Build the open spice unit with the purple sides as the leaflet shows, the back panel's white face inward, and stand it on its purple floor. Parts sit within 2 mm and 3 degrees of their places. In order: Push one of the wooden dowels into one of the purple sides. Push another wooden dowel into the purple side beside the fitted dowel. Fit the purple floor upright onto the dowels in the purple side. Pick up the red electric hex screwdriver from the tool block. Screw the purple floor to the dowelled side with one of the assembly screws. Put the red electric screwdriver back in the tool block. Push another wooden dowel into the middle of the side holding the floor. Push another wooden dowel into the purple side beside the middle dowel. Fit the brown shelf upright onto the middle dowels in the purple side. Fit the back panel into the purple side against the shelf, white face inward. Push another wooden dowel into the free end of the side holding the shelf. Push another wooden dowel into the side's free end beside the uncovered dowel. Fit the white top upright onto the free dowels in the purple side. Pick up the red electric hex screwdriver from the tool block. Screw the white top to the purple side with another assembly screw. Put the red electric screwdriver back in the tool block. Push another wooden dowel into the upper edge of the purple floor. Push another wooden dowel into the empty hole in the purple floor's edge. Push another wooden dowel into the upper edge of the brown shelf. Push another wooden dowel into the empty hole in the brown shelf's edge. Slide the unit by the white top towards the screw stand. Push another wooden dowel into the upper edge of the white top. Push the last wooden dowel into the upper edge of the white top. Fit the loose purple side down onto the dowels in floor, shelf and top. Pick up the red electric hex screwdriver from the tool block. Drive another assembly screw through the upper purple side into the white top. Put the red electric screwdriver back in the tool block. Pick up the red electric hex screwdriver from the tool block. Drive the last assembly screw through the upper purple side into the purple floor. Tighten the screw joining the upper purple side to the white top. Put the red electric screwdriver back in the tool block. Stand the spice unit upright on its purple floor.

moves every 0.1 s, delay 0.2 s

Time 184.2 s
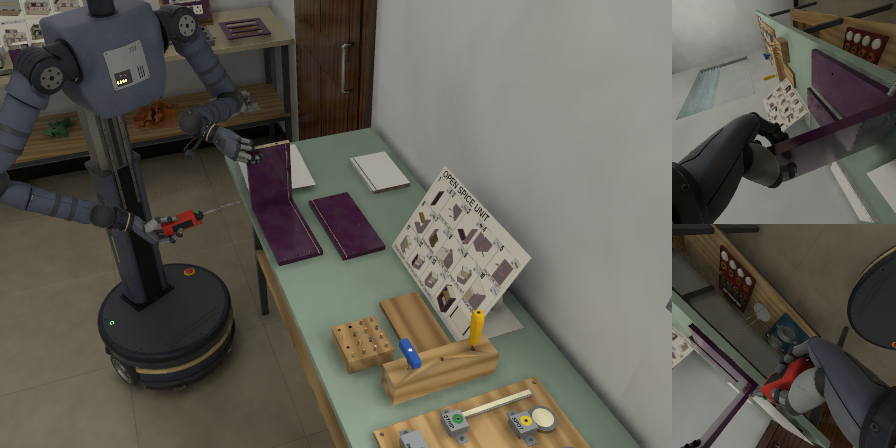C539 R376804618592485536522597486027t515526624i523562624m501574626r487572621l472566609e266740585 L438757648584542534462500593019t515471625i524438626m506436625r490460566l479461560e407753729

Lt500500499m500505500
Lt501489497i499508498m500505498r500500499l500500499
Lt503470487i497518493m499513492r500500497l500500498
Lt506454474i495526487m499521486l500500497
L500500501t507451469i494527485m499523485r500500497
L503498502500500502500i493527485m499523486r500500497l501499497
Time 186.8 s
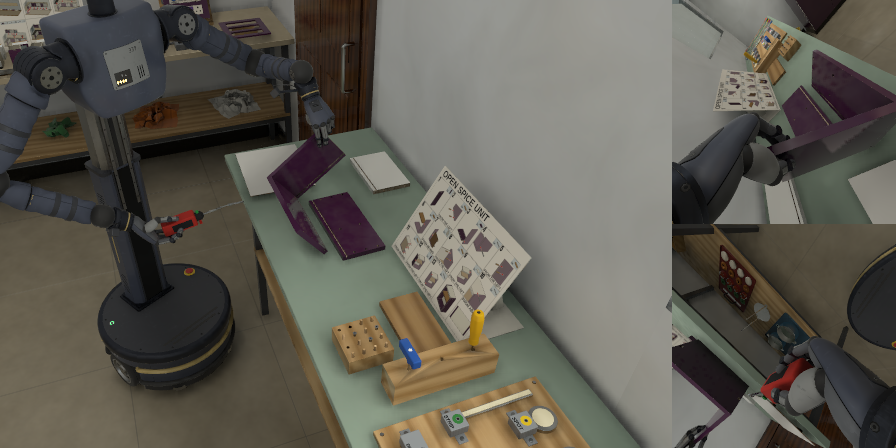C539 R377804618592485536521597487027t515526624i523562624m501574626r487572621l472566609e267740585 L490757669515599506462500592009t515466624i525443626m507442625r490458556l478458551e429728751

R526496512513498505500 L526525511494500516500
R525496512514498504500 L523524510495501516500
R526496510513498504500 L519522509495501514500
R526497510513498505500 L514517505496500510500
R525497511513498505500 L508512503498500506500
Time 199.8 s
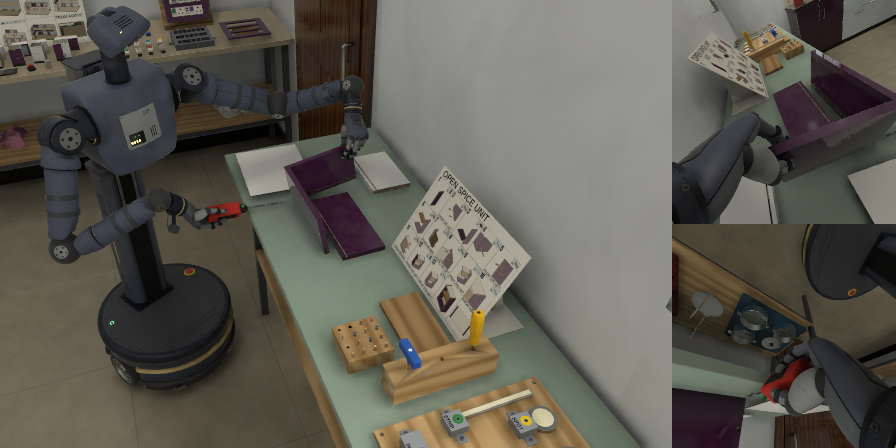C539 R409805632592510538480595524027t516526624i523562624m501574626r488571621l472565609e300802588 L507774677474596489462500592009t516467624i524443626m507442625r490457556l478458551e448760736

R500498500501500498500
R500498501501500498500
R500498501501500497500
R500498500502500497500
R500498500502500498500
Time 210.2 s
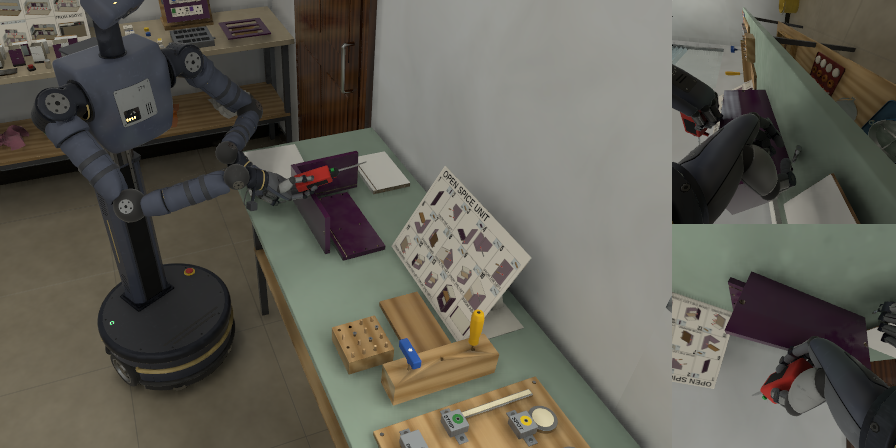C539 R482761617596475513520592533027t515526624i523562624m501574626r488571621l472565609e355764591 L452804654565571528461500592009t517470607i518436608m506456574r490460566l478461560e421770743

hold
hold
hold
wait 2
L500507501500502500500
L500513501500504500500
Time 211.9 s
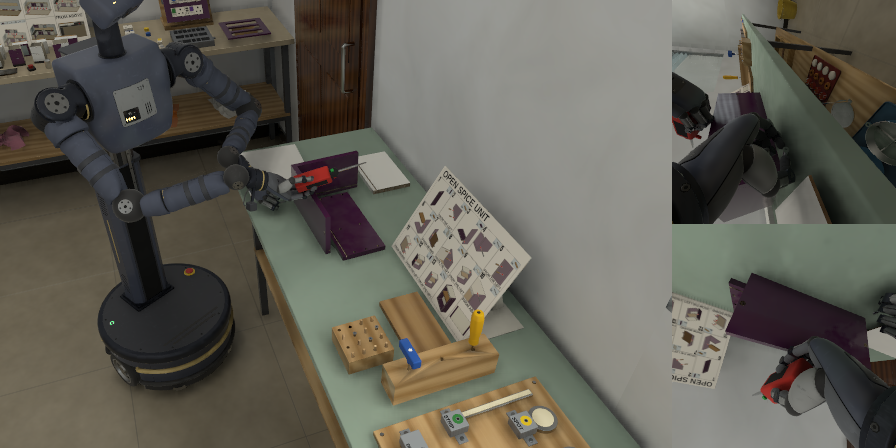C539 R482762617596474513520592533027t515526624i523562624m501574626r488572621l472565609e355764591 L452809654566571525464500593003t517466607i518439608m506456574r490460566l478461560e420770745

Lt500498500i501506500
Lt500497499i501506499
Lt500497500
Lt500501499i500501499
Lt500499498i500503498m500500499r500500499l501499499
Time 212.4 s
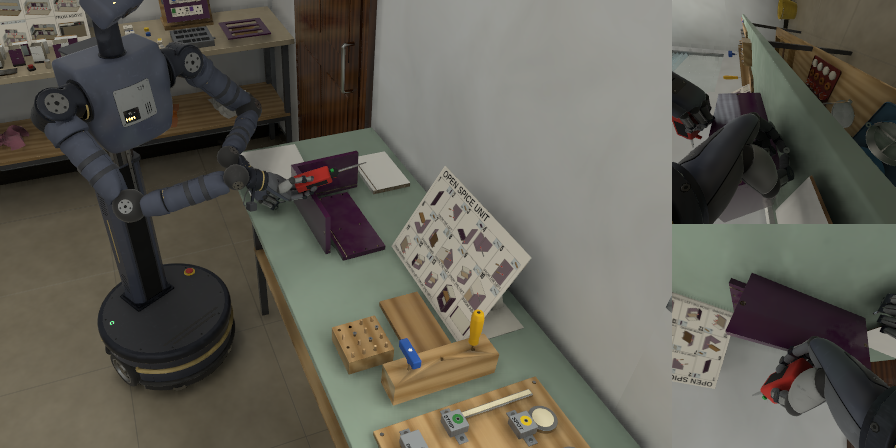C539 R482762617596474513520592533027t515526624i523562624m501574626r488572621l472565609e355764591 L452809654566571525464500593000t517463607i519446609m506456574r490460566l478461560e420770744

Lt501496497i501505497m500500497r500500497l501500497
Lt501495497i501506496
L499498501i501506497m500500497r500500497l501500497
L499494501t501495498m500500497r500500497l501499497
L500491500i501505498m500500497r500500497
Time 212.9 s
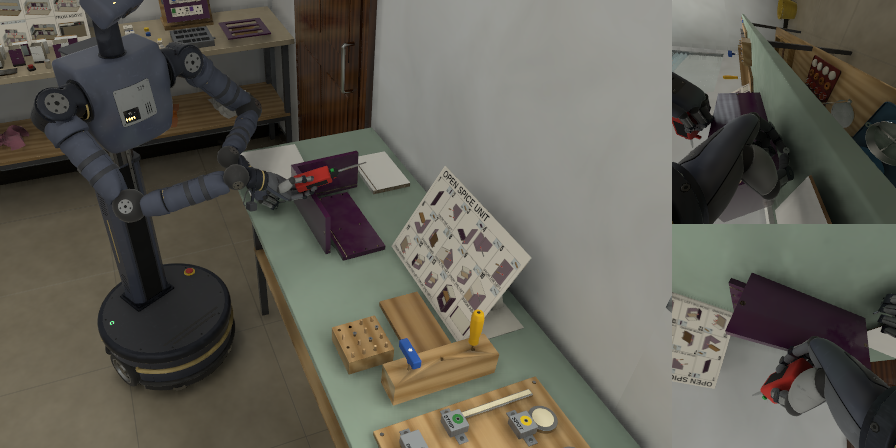C539 R482762617596474513520592533027t515526624i523562624m501574626r488572621l472565609e355764591 L452809654566571525464500593000t517464606i519447608m506456571r490460563l479461557e420770745

L500491500t500497499i500503499m500500497r500500497l500500498
L500492500t500498499i500502499m500500497r500499498l500499498
L500491500
L500489500l500499500
L500488500t500497499r499499500
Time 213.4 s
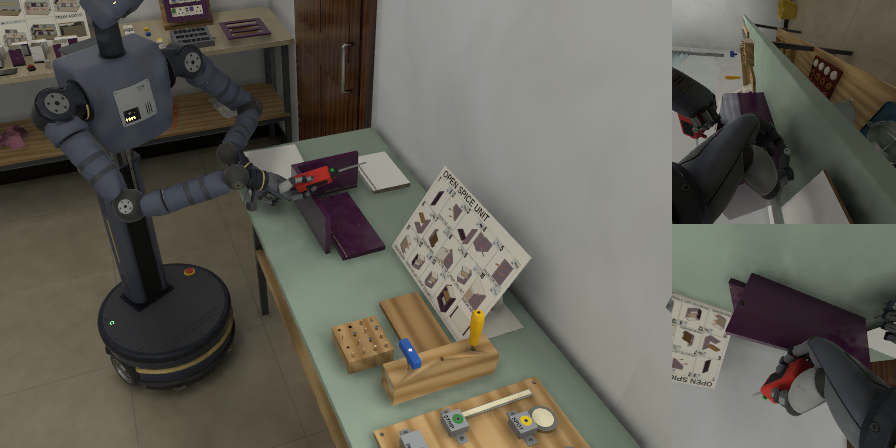C539 R482762617596474513520592533027t515526624i523562624m501574626r488572621l472565609e355764591 L452805654566571525465500594000t517464606i519447608m507456567r490460559l479460553e421769745

L500486500
L500484500e507495498
L499483500e508495498
L499483500
L499483500
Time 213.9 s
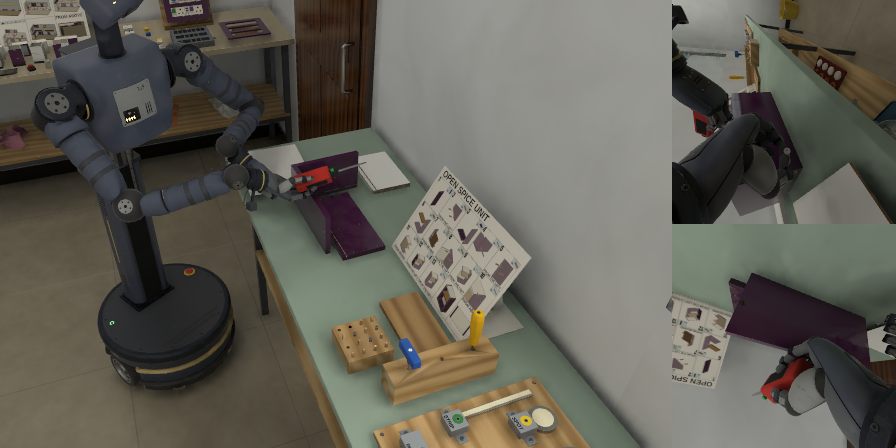C539 R482762617596474513520592533027t515526624i523562624m501574626r488572621l472565609e355764591 L452797654566571525465500594000t517463606i519447608m507456566r490459559l479459554e423767744

L500484500i501503499m500500501
L500490500
hold
Lt500497499i500503499
Lm500499499r500499499l500500499
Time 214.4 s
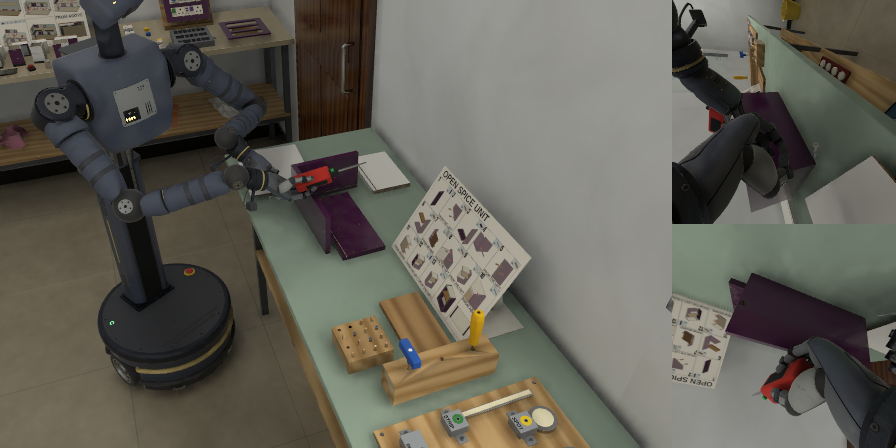C539 R482762617596474513520592533027t515526624i523562624m501574626r488572621l472565609e355764591 L452790654566571525465500593000t517462606i520449607m507456567r490459559l479459554e426766743

Lt501496498i501504498m500499498r500499498
Lt501495498m500500497r500499498l500499498
Lt501494498i501505497m500500497r500499498
Lr500499498
Lt500498499i499501499m500499499l500500499
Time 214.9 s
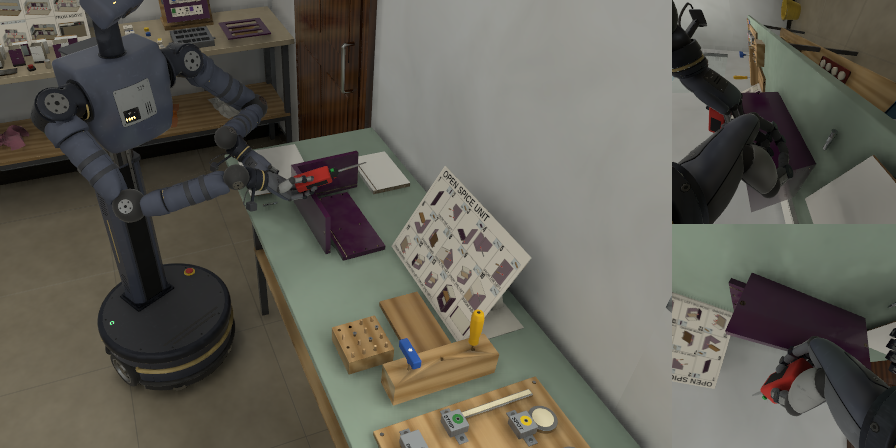C539 R482762617596474513520592533027t515526624i523562624m501574626r488572621l472565609e355764591 L452790654566571525464500593000t518461606i521450607m507456565r490458558l478459552e426766743

R495499499 L499500500499500502500t500498499r499500500l500501500
R477500495500499501500 L498502500497500508500t500502500i499497500m500501503r500501502l501501502
R458500490500498502500 L497503500495499514500t500507502i499490501m500502507r500502506l501501503
R448499487499498502500 L496503500493499516500t500509502i498487501m500501507r501502508l501501504
R447499487499498502500 L496504500493499517500t500508501m500500506l500501503
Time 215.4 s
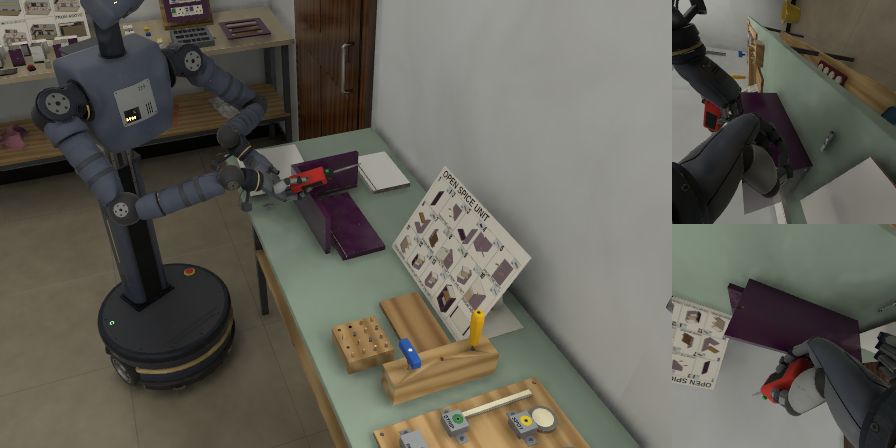C539 R476762615596476514518593533027t515526624i523562624m501574626r488572621l472565609e351765589 L451792654560577523464500593000t517462606i519448607m507456565r490458558l478459552e426766743

R449499488500498502500 L497505500493499517500t500503499m500500505r500501504
R450500488500498502500 L498505500493499517500i500499499r500500502l500500502
R450500488499498502500t502544478l501501500 L498505500493499517500
R450501489499498502500 L497505500494499517500l500500502
R451505494500497503500 L496505500494499517500
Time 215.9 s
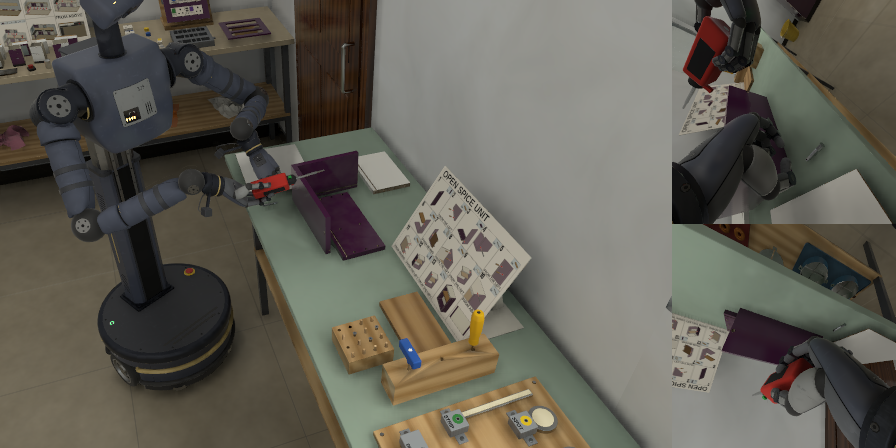C539 R448763608597481518513594532027t515526624i523562624m501574626r488572621l472565609e328771578 L449795653533594513462501593008t517469606i518436608m507457574r490460566l478460557e427762749

R453510499499497503500l500498500 L498507500493499517500l500500501
R458515505499497504500 L499510500493499515500l501500501
R463520510499497504500e465496495 L499515501495499511500
R468524514499496504500l500501500 L499519501498499506500
R471526516499496505500 L499519500l500501501
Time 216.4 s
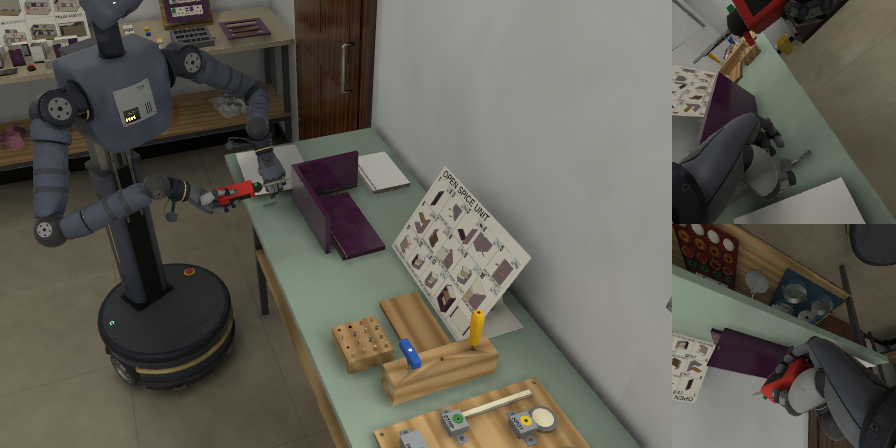C539 R424768607597488523505595531027t515526624i523562624m501574626r488572621l472565609e305770571 L446799653504600501460500592008t517469606i518437607m507457574r490460566l479460559e427757754

R472526518499496505500 L499512500
R472526518499496505500
R473526519499496505500
R473527518499496505500r501490498l501499500
R473526518499496504500
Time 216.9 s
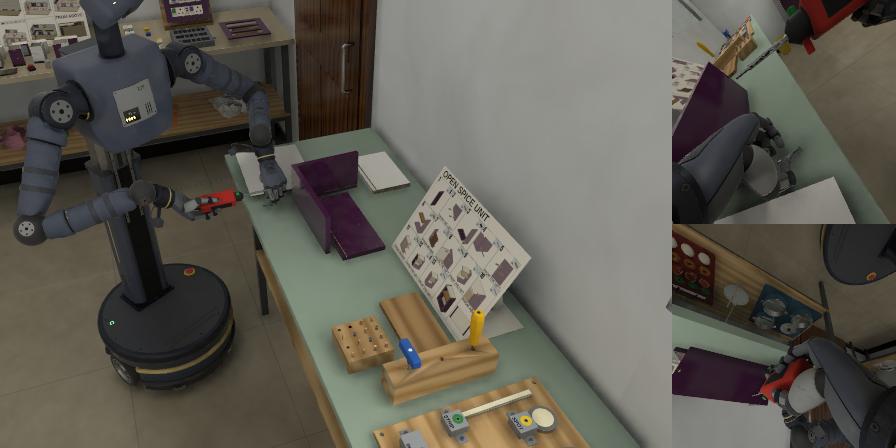C539 R408783616595497530494596529027t515526624i523562624m501574626r488572621l472566609e291770572 L446806653500600500460500592008t517469606i518437607m507457574r490460566l479461560e425759755

R474526518499496504500
R478526517499497504500
R485525515499498504500
R497521511
R506516507500499501500
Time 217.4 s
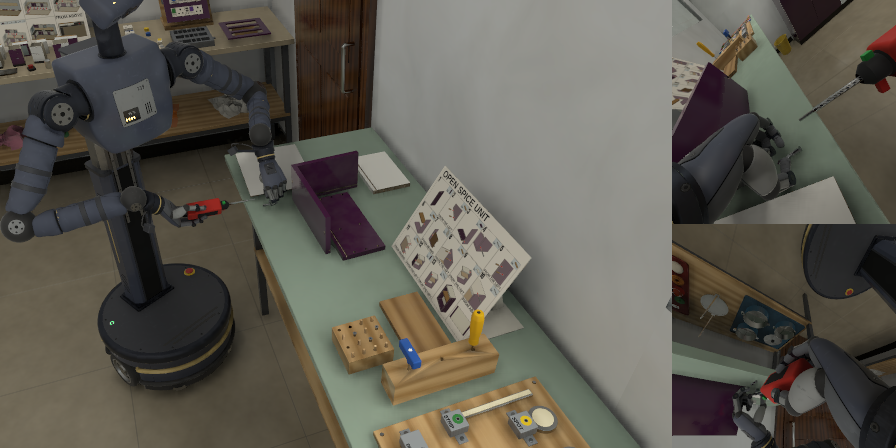C539 R395798626593505536485595526027t515526624i523562624m501574626r487572621l472566609e281770575 L446806653500600500460500592008t517469606i518437607m507457574r490460566l479461560e425759755

R510513505
R509511504e510505503
R505506503e506502501
Re502500499
Rt504544478r501489497l499499500
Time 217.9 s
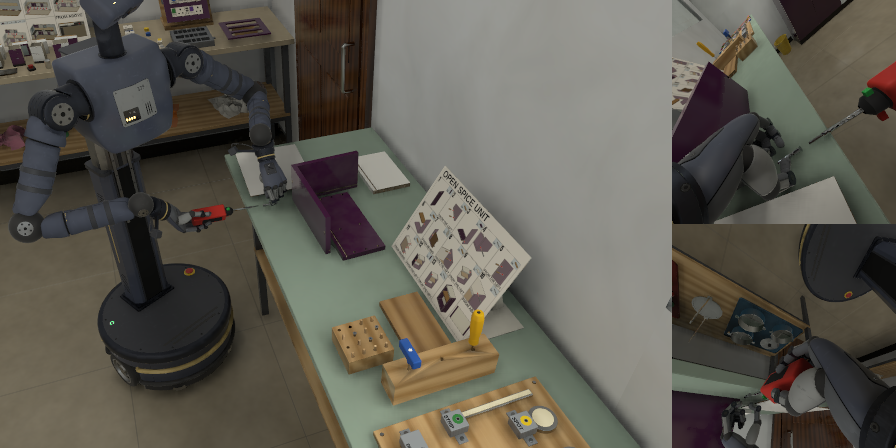C539 R398806630593507537483595525027t515526624i523562624m501574626r487572621l472566609e284774579 L446806653500600500460500592008t517469606i518437607m507457574r490460566l479461560e425759755

hold
hold
Rl501501500
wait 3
L500506499499501500500
L500512499
Rl501499500 L500512500
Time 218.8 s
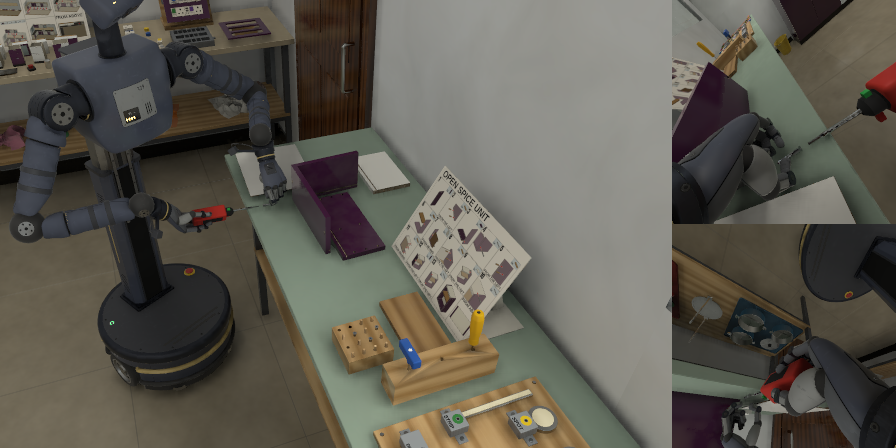C539 R398806630593507537483595525027t515526624i523562624m501574626r487572621l472566609e284774579 L446806653500600500460500592008t517469606i518437607m507457574r490460566l479461560e425759755

L500509500
hold
hold
Lt500496500i500503500
Lt500495500i500504500
